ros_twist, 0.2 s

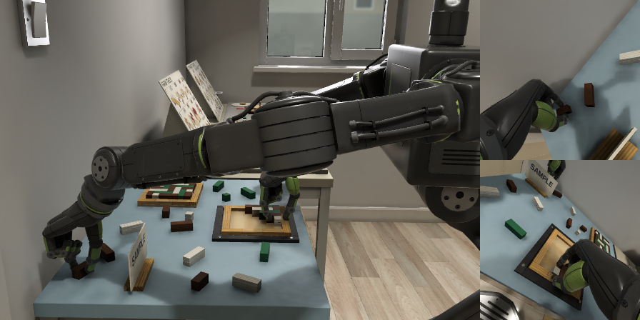R 332 5 30, 0 0 -100, 99 14 0, 12, tips 15 28 124, 15 64 126, 7 44 63, -10 43 57, -22 41 51. L 670 248 21, 0 0 -100, -97 23 0, 8, tips 15 -30 124, 15 -62 125, 6 -43 74, -10 -40 66, -21 -39 60. Base. Camera 318 912 419, 10 -95 -28, -99 -11 1

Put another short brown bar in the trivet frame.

right_twist: {linear: {x: 0.000, y: 0.000, z: 0.000}, angular: {x: 0.00, y: 0.00, z: 0.00}}
right_gripper: {position: 0.014}
right_thumb: {thumb_x: -0.005, thumb_y: 0.009, thumb_z: 0.000}
right_index: {index_x: 0.005, index_y: -0.012, index_z: 0.004}
right_middle: {middle_x: 0.000, middle_y: -0.002, middle_z: 0.019}
right_ring: {ring_x: 0.000, ring_y: -0.002, ring_z: 0.019}
right_little: {little_x: 0.005, little_y: -0.010, little_z: 0.018}
left_twist: {linear: {x: 0.000, y: 0.000, z: 0.000}, angular: {x: 0.00, y: 0.00, z: 0.00}}
left_gripper: {position: 0.002}
left_thumb: {thumb_x: 0.000, thumb_y: -0.013, thumb_z: 0.000}
left_index: {index_x: 0.001, index_y: 0.016, index_z: 0.000}
left_middle: {middle_x: 0.000, middle_y: 0.000, middle_z: 0.000}
left_ring: {ring_x: 0.000, ring_y: 0.000, ring_z: 0.000}
left_little: {little_x: 0.000, little_y: 0.000, little_z: 0.000}
cmd_vel: {linear: {x: 0.000, y: 0.000}, angular: {z: 0.00}}
